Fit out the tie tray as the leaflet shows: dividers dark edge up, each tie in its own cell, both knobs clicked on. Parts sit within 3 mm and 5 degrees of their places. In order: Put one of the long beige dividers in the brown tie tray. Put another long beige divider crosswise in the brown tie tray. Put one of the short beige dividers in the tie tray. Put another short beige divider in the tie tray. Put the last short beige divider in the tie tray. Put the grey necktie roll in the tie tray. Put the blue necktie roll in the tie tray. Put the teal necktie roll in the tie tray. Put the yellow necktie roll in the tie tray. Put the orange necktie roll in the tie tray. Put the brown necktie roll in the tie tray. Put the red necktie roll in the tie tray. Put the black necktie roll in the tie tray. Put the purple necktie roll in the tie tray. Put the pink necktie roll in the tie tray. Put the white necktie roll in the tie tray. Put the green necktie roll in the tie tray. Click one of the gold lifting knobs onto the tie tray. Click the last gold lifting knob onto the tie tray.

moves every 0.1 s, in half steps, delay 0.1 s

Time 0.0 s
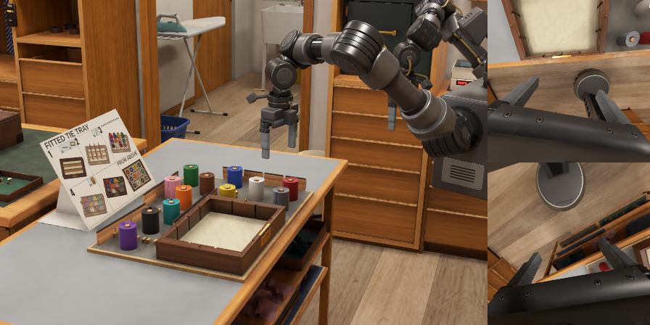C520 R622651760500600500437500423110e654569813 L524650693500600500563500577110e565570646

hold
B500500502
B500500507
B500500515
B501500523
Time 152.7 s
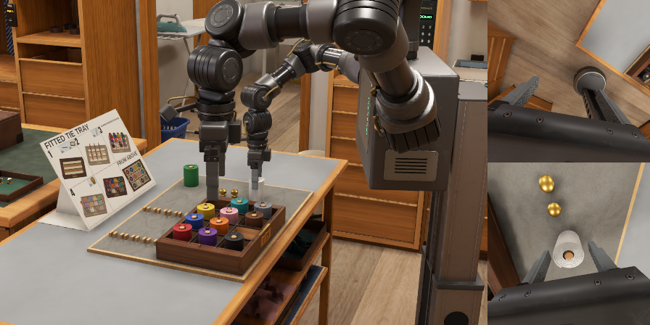C520 R511708780500600500516500599072e554603804 L487615541500600500507500600110e548536527

R502500500500500500472
hold
R500500500
hold
hold
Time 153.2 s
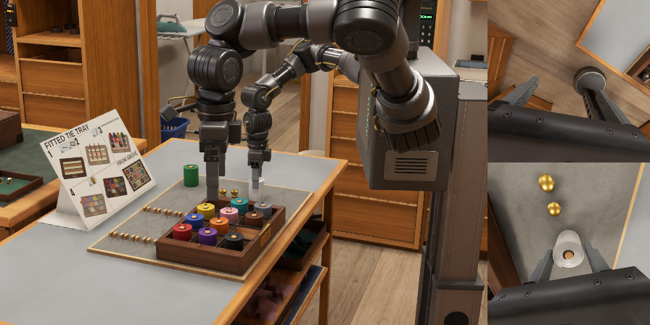C520 R511708780500600500516500599054e554603804 L487615541500600500507500600110e548536527

hold
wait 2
R500480500
R500456498e511476506
R498426488e513464504
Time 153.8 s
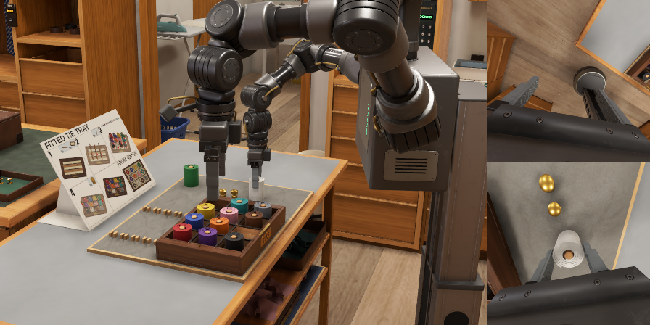C520 R511707780500600500516500599053e555602804 L487615541500600500507500600110e548536527

R497408472e507456503
R494416442
R491438412
R488468394
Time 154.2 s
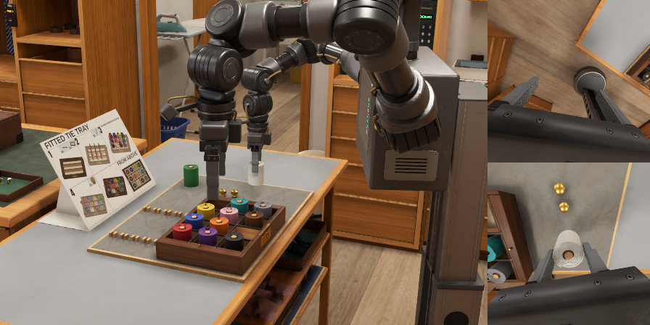C520 R510691774499600500516500599053e556595804 L487615541500600500507500600110e548536527

R485486387
R485496385e414490450
R485496385e410490438
R489496384e411490432
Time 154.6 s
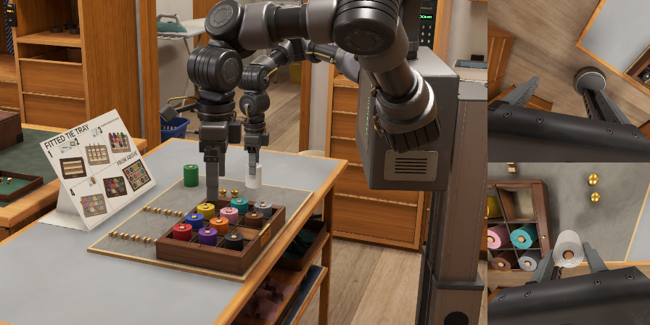C520 R507687752500600500516500599053e540592796 L487615541500600500507500600110e548536527

R488494382
R488494382
R487496385
R487496385
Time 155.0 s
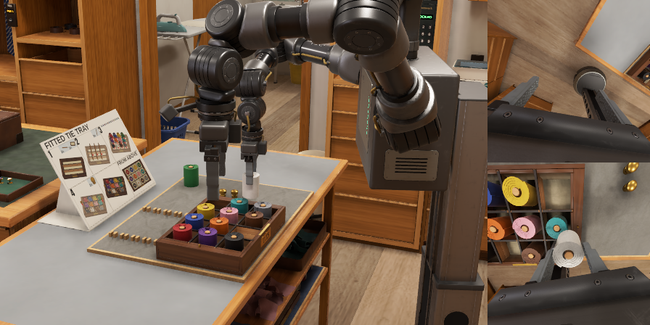C520 R505686729500600500516500599053e523591781 L487615541500600500507500600110e548536527

R485496385e432496398
R487496385e439496391
R487496385e447500391
R488500391e457506400
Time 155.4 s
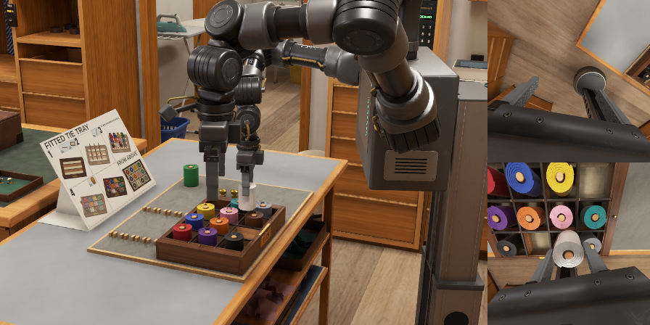C520 R502685706500600500516500599053e509591760 L487615541500600500507500600110e548536527

R489508400e466512404
R493522432e478520431
R496534466e488526466
R499526492
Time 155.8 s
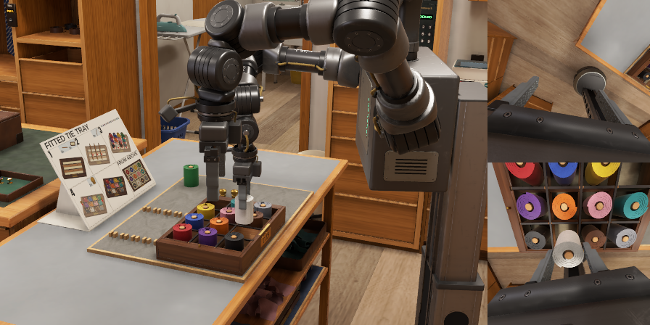C520 R500687686500600500516500599053e501593741 L487615540500600500507500600110e548536527

hold
hold
hold
hold
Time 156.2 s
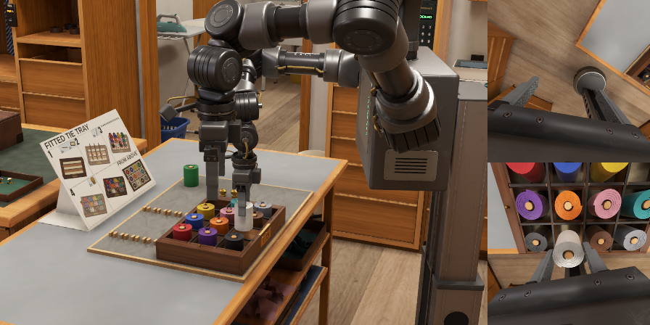C520 R500690685500600500516500599053e501596739 L487615541500600500507500600110e548536527

hold
hold
hold
hold
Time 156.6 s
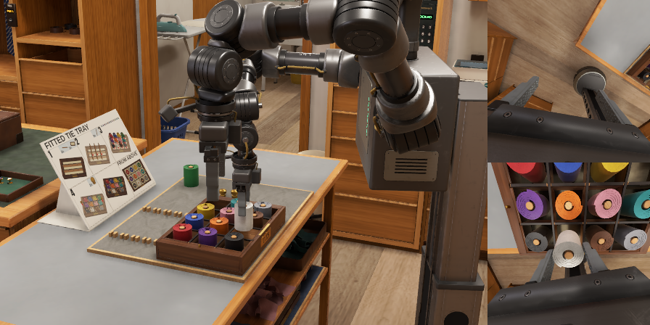C520 R500690685500600500516500599053e501596739 L487615540500600500507500600110e548536527

hold
R500520500
R502542500
R502560500
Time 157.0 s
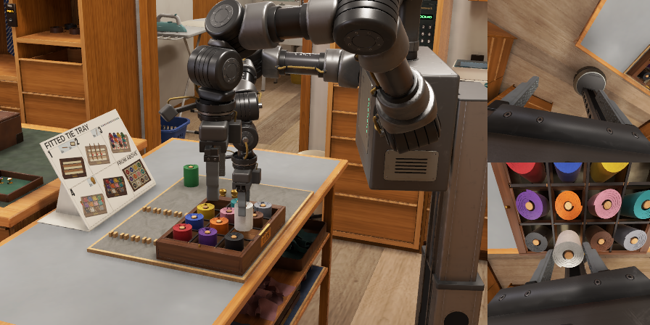C520 R500691685500600500516500599053e501596739 L487615540500600500507500600110e548536527

R500562502
R500552502
R500536500
R502518500
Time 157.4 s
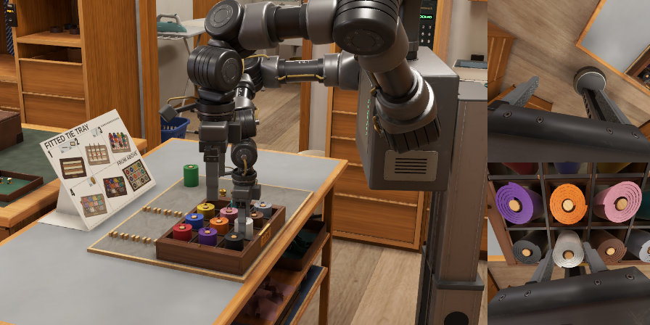C520 R500703685500600500516500599053e501606738 L487615541500600500507500600110e548536527

R500506500500500502511
hold
hold
hold
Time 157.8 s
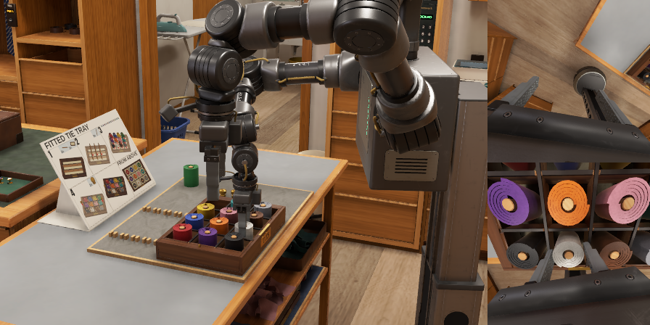C520 R500706685499600500516500599062e501608738 L487615540500600500507500600110e548536527

hold
hold
hold
R502480500
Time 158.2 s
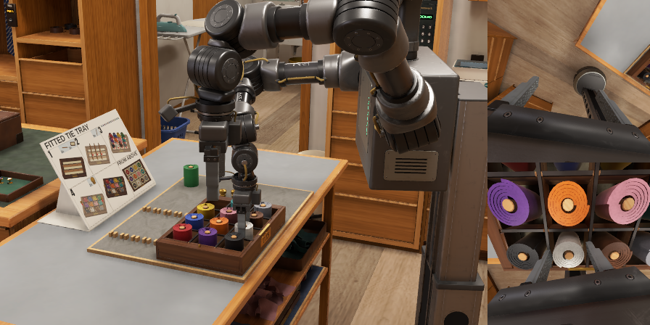C520 R500706685499600500516500599064e501608738 L487615540500600500507500600110e548536527

R500460502
R499442504
R496444511500502500507e500452514
R488462538e509464539
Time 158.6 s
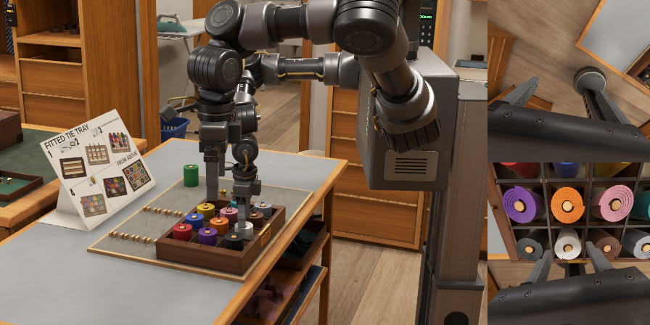C520 R500697685499600500516500599064e501603739 L487615540500600500507500600110e548536527

R475486569500504502500e519480562
R466500597501506506500
R461504608501506506500
R460504612501506506500
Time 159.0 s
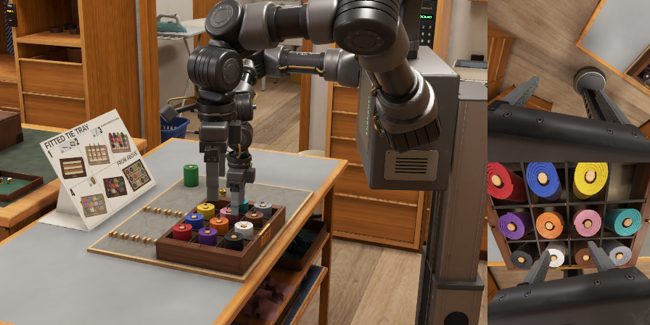C520 R494694700497600500519500598071e504598750 L487615540500600500506500600110e548536526

R459502608501506506500
R460502610501508506500
R459502608501508506500e544494568
R459502608503506508500e543490562
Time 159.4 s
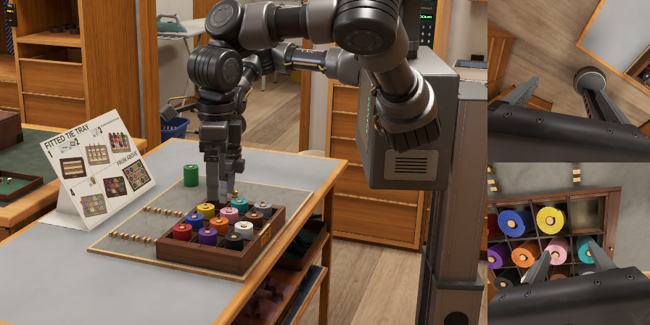C520 R486695722493600501524501597071e513597768 L487615540500600500507500600110e548536526

R460502610503506508500e542494554
R462502612503506506500e541498550
R460504612501506506500e538504542
R458500611501506508500e535502537
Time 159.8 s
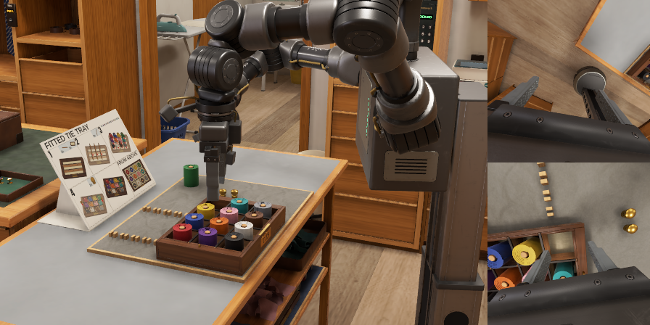C520 R478695744489599503528500596071e521596779 L487615541500600500507500600110e548536527

R461502608503508508500e530500532
R462502610503508506500
R459502608503506506500
R460504610503506506500
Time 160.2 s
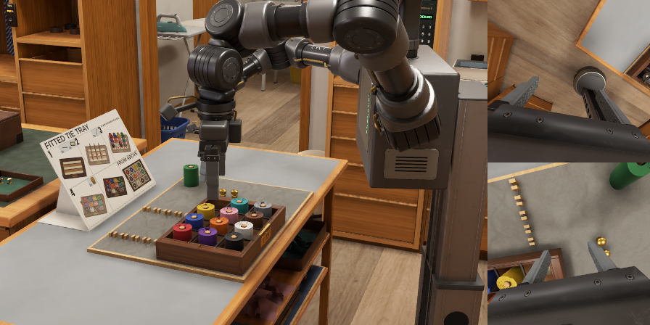C520 R470696767485599505533500595071e527596786 L487615541500600500506500600110e548535526

R460502610503508508500
R460504612503508508500
R460502610503506508500
R460502610503506506500
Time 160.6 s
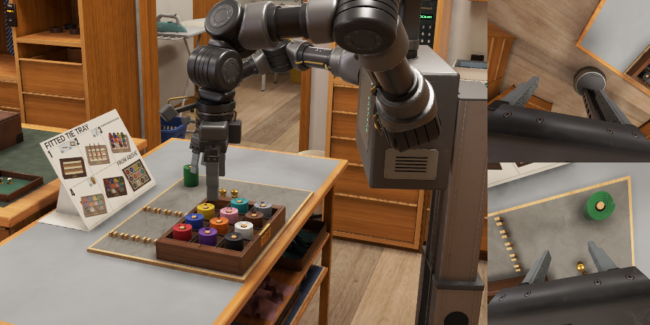C520 R461697789481598507537500593071e529599787 L487615541500600500507500600110e548536526

R461502604503506506500
R467500581503506506500
R477500559
R489500528
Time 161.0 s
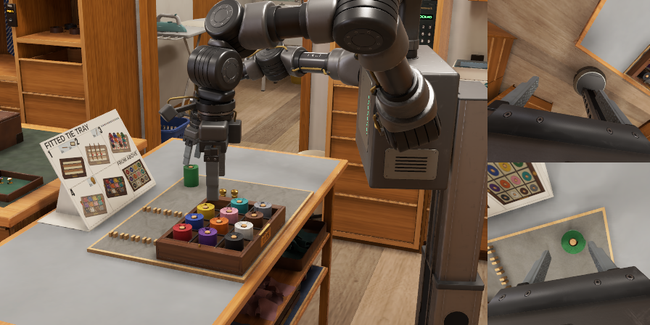C520 R454697808479597509541500591071e524604782 L487615541500600500507500600110e548536526

hold
hold
hold
hold
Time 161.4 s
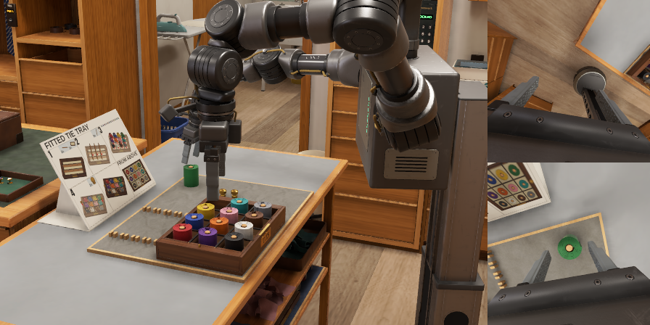C520 R453697811478597510541500591071e522606779 L487615541500600500507500600110e548536526

hold
R498510500
R500522498
R500538498500500502500
R500542500
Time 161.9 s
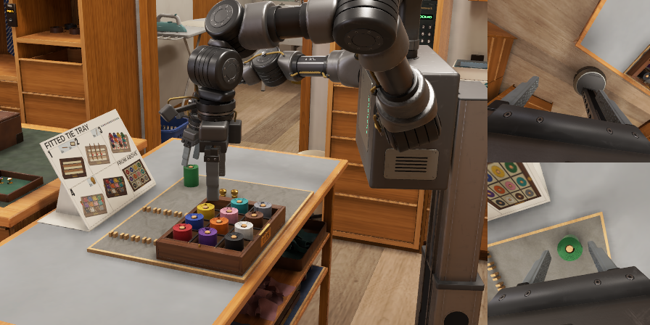C520 R453700810478597510541500591071e521608779 L487615540500600500507500600110e548536526

R500542502
R500530500500500500500
R500516498
hold
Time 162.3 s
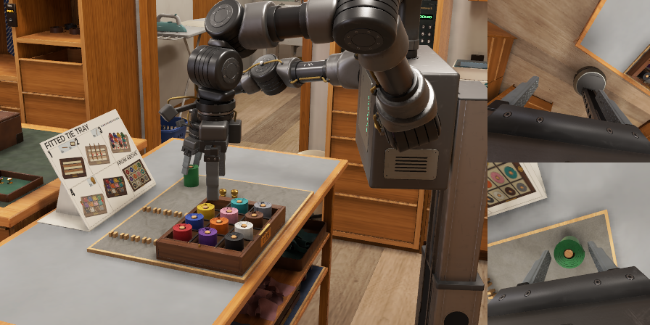C520 R453707811478597510541500591071e520614776 L487615541500600500507500600110e548536526

hold
R500498500500500500472
hold
hold
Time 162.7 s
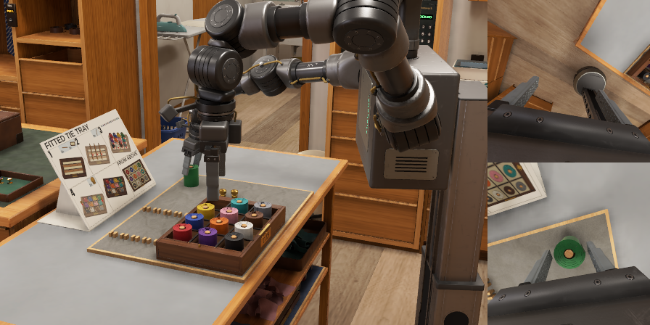C520 R453707810478597510541500591060e520615775 L487615541500600500507500600110e548536526

R500500500
hold
hold
R500480500
R502460498
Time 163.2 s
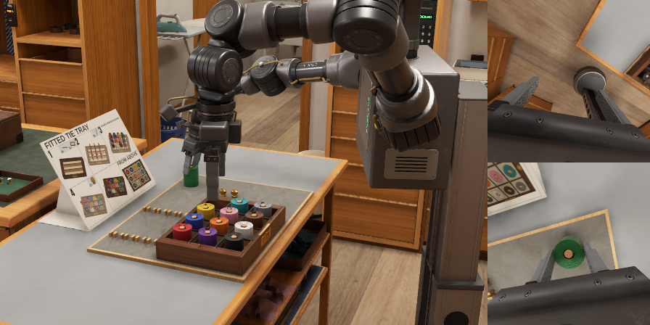C520 R453707810478597510541500591053e520615775 L487615541500600500507500600110e548536526

R509444478
R518444452
R527454420
R534472399
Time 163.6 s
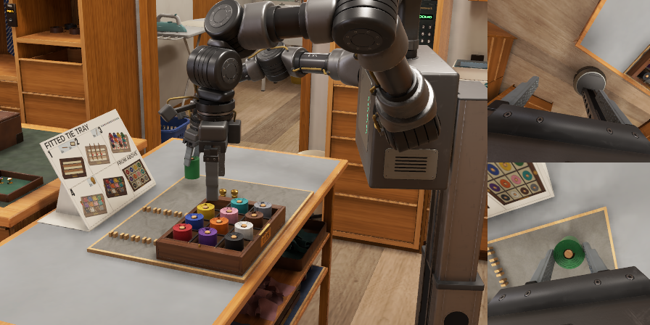C520 R455697804477597510541500591053e525605783 L487615541500600500507500600110e548536526

R536482388
R536486386
R536486386
R536486388
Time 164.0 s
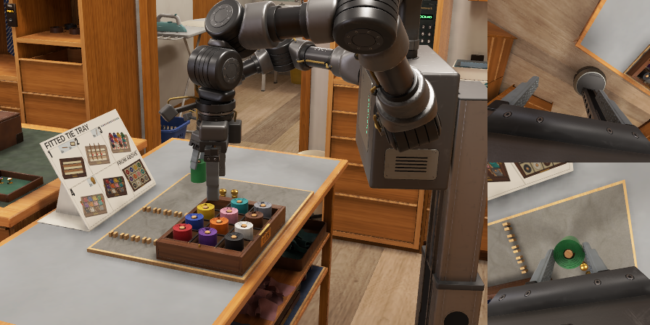C520 R462693782477597510541500591053e531599789 L487615541500600500506500600110e548536526

R538486386
R538486386
R536486386e471488472 Le500500502
R534486387e461486462
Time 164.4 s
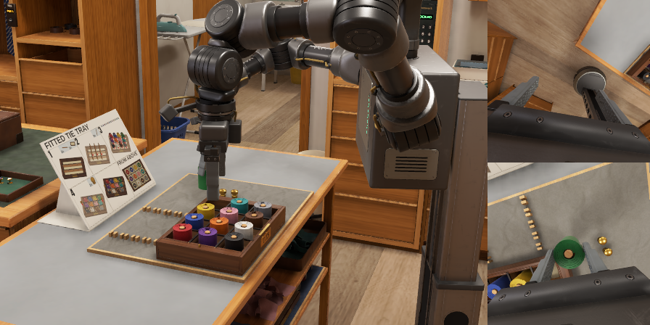C520 R469690762477597510541500591053e530598788 L487615541500600500507500600110e548535526

R534486389
R534490399
R524500425
R515516459
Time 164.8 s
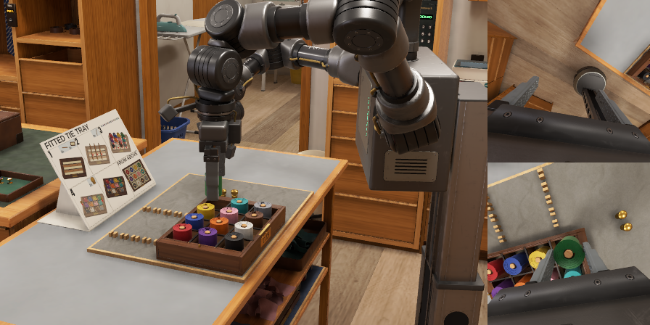C520 R477687738477597510541500591053e522596780 L487615540500600500507500600110e548536527

R507516483
hold
hold
hold
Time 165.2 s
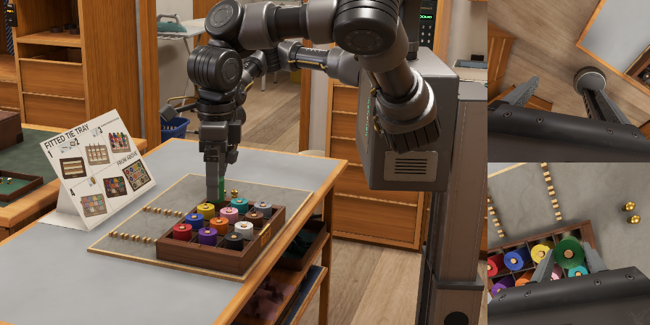C520 R478690735478597510541500591053e519597776 L487615541500600500507500600110e548536527

hold
R500520500
R502542500
R502558500
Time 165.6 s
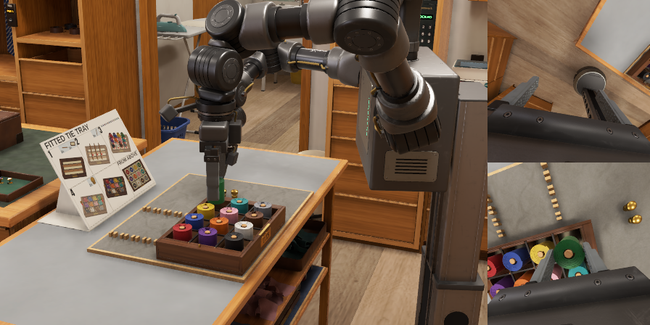C520 R478692735478597510541500591053e519598776 L487615540500600500507500600110e548536527

R500562500
R500552502
R500536500
R500516500
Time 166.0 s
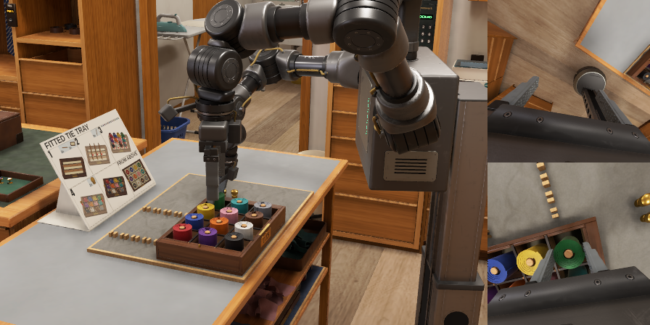C520 R478703735478597510541500591053e518606775 L487615541500600500507500600110e548536527

R502506498500500502512
hold
R500500500
hold
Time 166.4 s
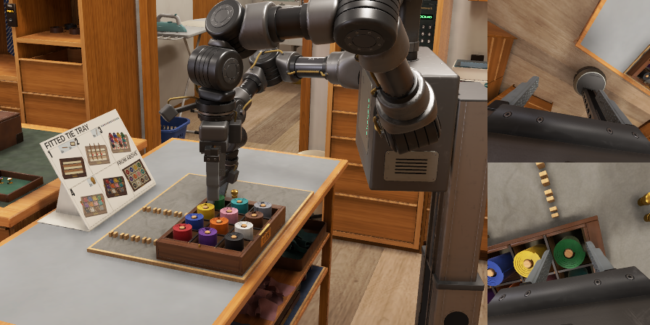C520 R478705735477597510541500591065e518608775 L487615541500600500507500600110e548536527

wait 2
R500482500e498482498
R500464500
R500446502
R503444508500498498477
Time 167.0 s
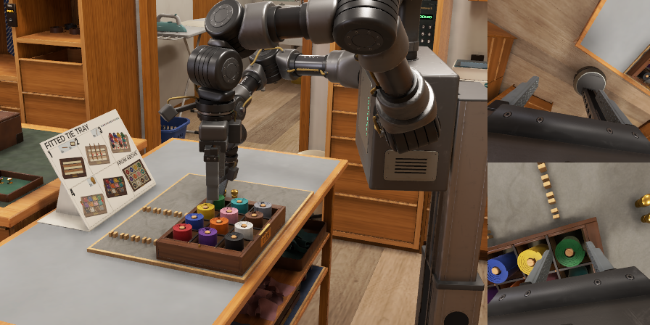C520 R478701735477597510541501591065e518605775 L487615541500600500507500600110e548536527

R505466528497492494500
R507494554497484492500
R507516580496476489500
R508522598496468487500
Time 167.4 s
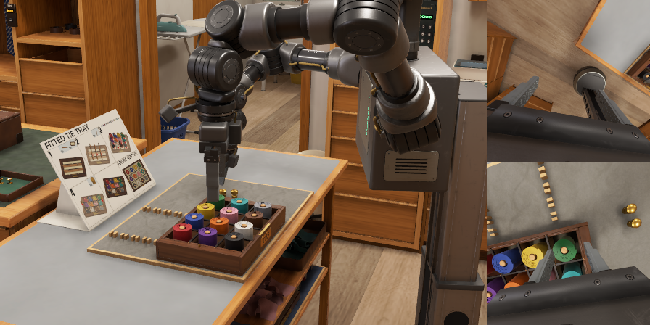C520 R479695740479598508536500593050e522600781 L487615540500600500507500600110e548536527

R512524606495466485500e548500547
R514522605497466484500e541498536 Le500504502
R512522606498466486500e529498526
R511520604500468486500e519504517
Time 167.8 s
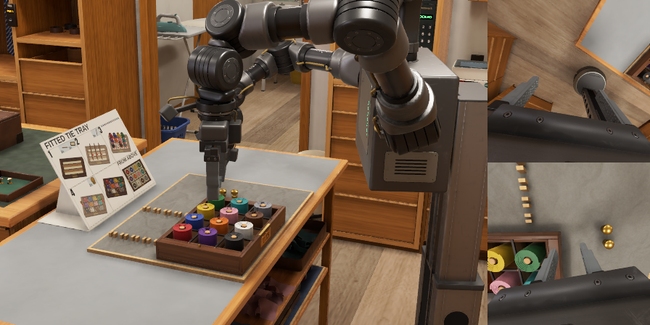C520 R481699760489599501514500599042e532601790 L487615541500600500507500600110e548536527

R512522595500470486500e507506507
R509520578500474488500
R504522550501484494500
R504524522
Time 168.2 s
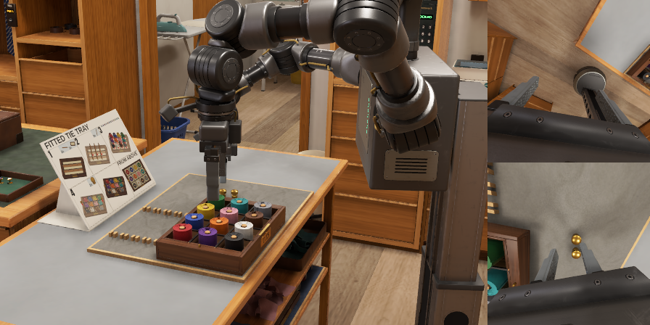C520 R483703779498600499493501600042e534601792 L487615541500600500506500600110e548536527

R503516504502498500500
R500506500
hold
hold
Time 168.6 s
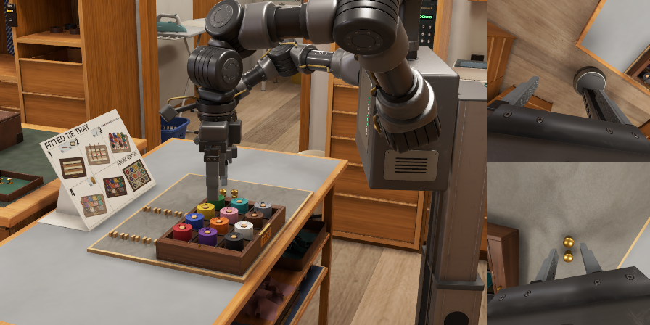C520 R483707782500600500490500599042e534603791 L487615540500600500507500600110e548536527

hold
R498510500
R496522499
R496538499
R498546498
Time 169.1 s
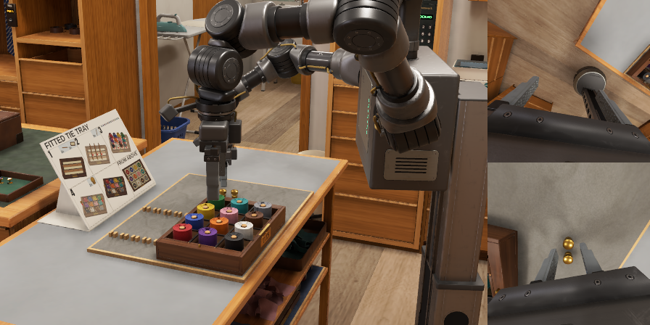C520 R483709782500600500490500599042e533605790 L487615541500600500507500600110e548536527

R500542500
R500532500
R500518500
hold
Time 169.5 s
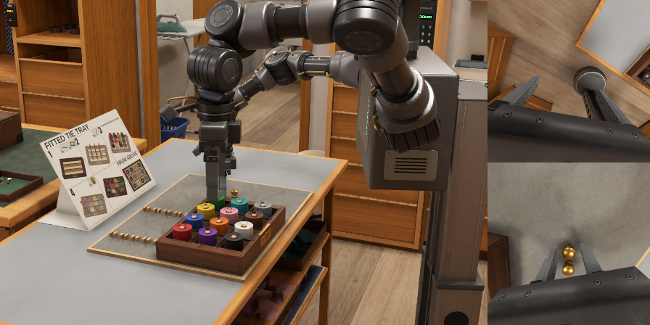C520 R482717782500600500490500600042e531610788 L487615541500600500507500600110e548536527

hold
R500498500500500500471
hold
hold
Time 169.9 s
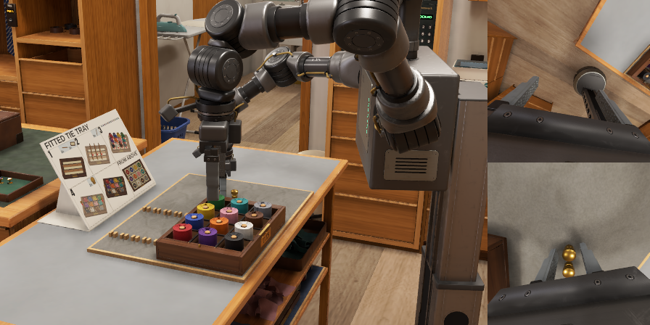C520 R482718782500600500490500599042e531611788 L487615540500600500507500600110e548536527

hold
hold
hold
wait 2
R502480500
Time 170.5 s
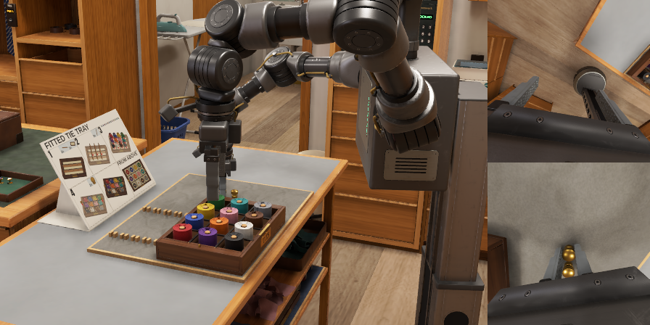C520 R482718782500600500490500599023e531610788 L487615541500600500507500600110e548536527

R503458495
R509442478500492500500
R521440456500484500500
R532450426500474500500
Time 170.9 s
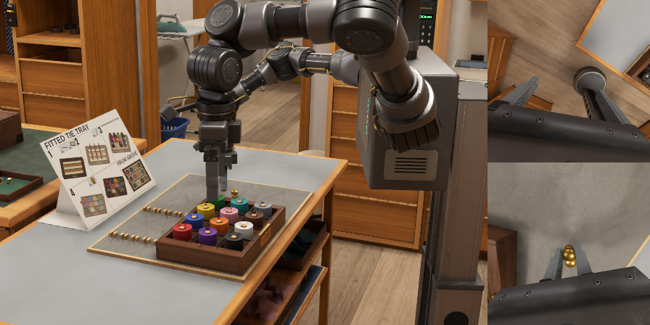C520 R483710779499600500487500599023e533606790 L487615541500600500507500600110e548536527

R541464406500468500500e503470504
R545474395500464498500e491476493 Le500502500
R546476391500462498500e484484487
R547476395500462498500e477486482
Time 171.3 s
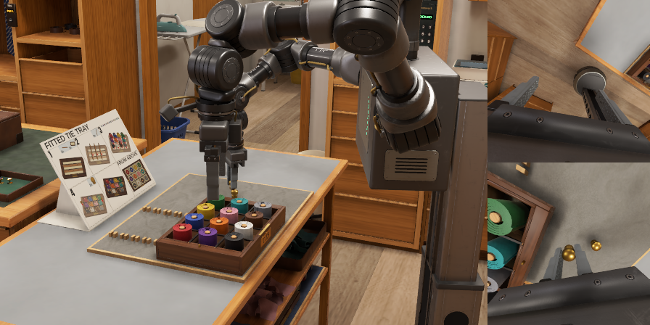C520 R492703761499600500465500594023e534600791 L487615541500600500507500600110e548536527

R545476397498464500500e474486476
R537480419498470498500
R527488443500480498500
R513494469500490498500
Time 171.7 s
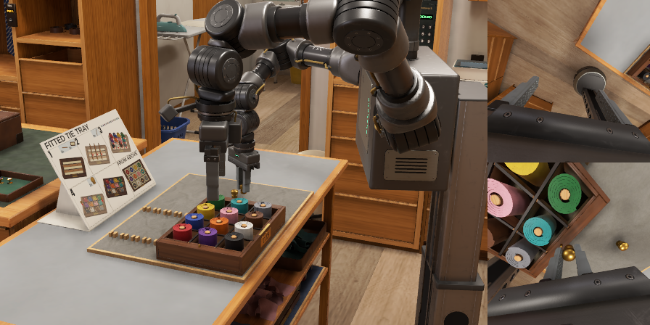C520 R500698742499600500444500583023e529597787 L487615540500600500507500600110e548536526

hold
hold
hold
hold
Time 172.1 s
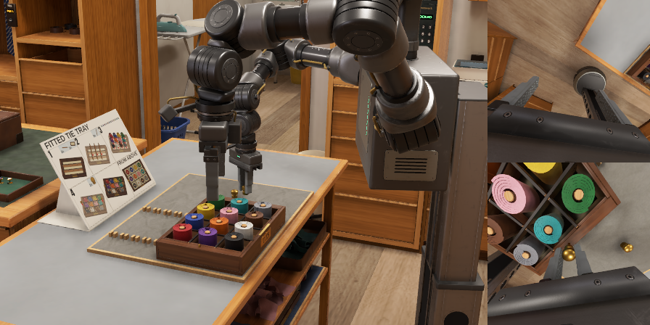C520 R501698740500600500442500581023e527597785 L487615541500600500507500600110e548536526

hold
R500506500
R500512500
R500516500
R500516500
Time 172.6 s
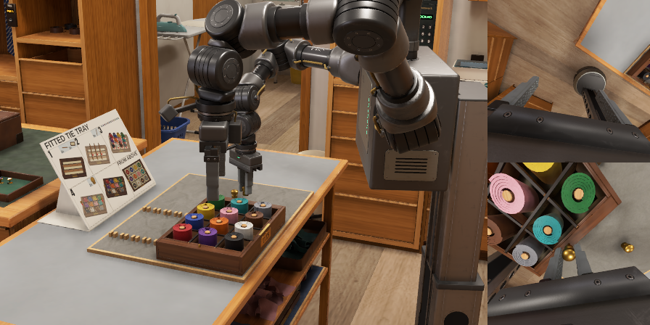C520 R501699740500600500442500582023e527598785 L487615540500600500507500600110e548536526

R500516500
R500512500500498502500
R502508500
hold
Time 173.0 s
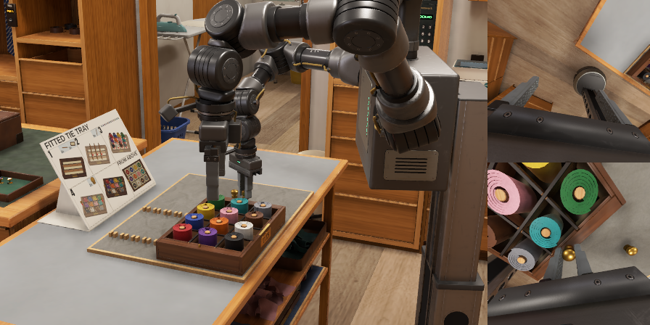C520 R501702740500600500442500581023e526600785 L487615541500600500507500600110e548536526

hold
hold
R500502500
R500506500
